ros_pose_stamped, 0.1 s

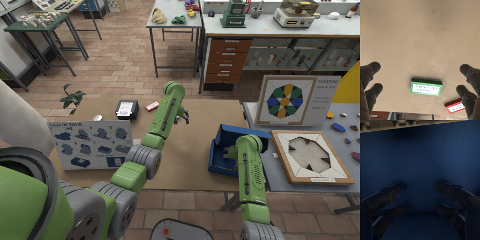R 520 -179 23, 26 -1 -97, 7 100 1, 48, tips 18 -32 147, 18 32 147, -18 33 147, -18 -32 147. L 629 165 115, 17 5 -98, -26 96 0, 118, tips 18 67 147, 18 -67 147, -18 -68 146, -18 68 146. Base. Camera 105 17 806, 60 14 -79, 22 -97 0
right_pose: {position: {x: 0.5200, y: -0.1792, z: 0.0230}, orientation: {x: 0.038, y: 0.991, z: 0.000, w: 0.129}}
right_gripper: {position: 0.0479}
right_thumb: {thumb_x: 0.0184, thumb_y: -0.0322, thumb_z: 0.1467}
right_index: {index_x: 0.0184, index_y: 0.0318, index_z: 0.1467}
right_middle: {middle_x: -0.0184, middle_y: 0.0326, middle_z: 0.1466}
right_ring: {ring_x: -0.0184, ring_y: -0.0325, ring_z: 0.1467}
left_pose: {position: {x: 0.6292, y: 0.1649, z: 0.1151}, orientation: {x: -0.133, y: 0.987, z: 0.011, w: 0.088}}
left_gripper: {position: 0.1184}
left_thumb: {thumb_x: 0.0182, thumb_y: 0.0672, thumb_z: 0.1467}
left_index: {index_x: 0.0184, index_y: -0.0672, index_z: 0.1469}
left_middle: {middle_x: -0.0184, middle_y: -0.0677, middle_z: 0.1462}
left_ring: {ring_x: -0.0184, ring_y: 0.0677, ring_z: 0.1465}
base: {forward: 0.0000, left: 0.0000, turn_left: 0.000}

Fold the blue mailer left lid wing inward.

right_pose: {position: {x: 0.5194, y: -0.1788, z: 0.0172}, orientation: {x: 0.039, y: 0.991, z: -0.001, w: 0.130}}
right_gripper: {position: 0.0529}
right_thumb: {thumb_x: 0.0184, thumb_y: -0.0310, thumb_z: 0.1468}
right_index: {index_x: 0.0184, index_y: 0.0378, index_z: 0.1484}
right_middle: {middle_x: -0.0184, middle_y: 0.0329, middle_z: 0.1467}
right_ring: {ring_x: -0.0184, ring_y: -0.0328, ring_z: 0.1467}
left_pose: {position: {x: 0.6300, y: 0.1645, z: 0.1146}, orientation: {x: -0.133, y: 0.987, z: 0.012, w: 0.087}}
left_gripper: {position: 0.1187}
left_index: {index_x: 0.0184, index_y: -0.0671, index_z: 0.1470}
left_middle: {middle_x: -0.0184, middle_y: -0.0680, middle_z: 0.1461}
left_ring: {ring_x: -0.0184, ring_y: 0.0675, ring_z: 0.1461}
base: {forward: 0.0040, left: 0.0058, turn_left: -0.005}
